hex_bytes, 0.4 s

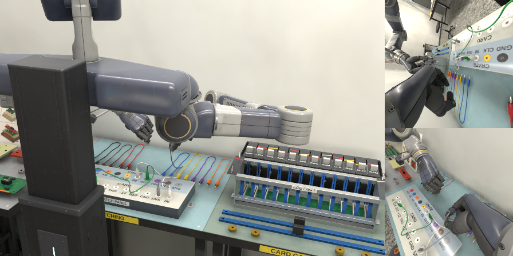R -56 612 1292, -51 83 -22, -21 13 97, 0, tips 10 37 124, 16 56 125, 7 45 62, -10 43 55, -22 42 51. L -163 650 1404, 45 84 30, -58 2 81, 6, tips 18 -32 106, 18 -62 108, 7 -43 75, -10 -40 66, -21 -39 60. Base. Camera 787, 0 39 92, 100 -1 0

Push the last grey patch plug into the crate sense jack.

6426839B980F7257C3FFF7F97B882F7F48408328008008008008008008008008007F67C78D66D8AB75B4F10800800800800800800800800800800800800800800800800800800
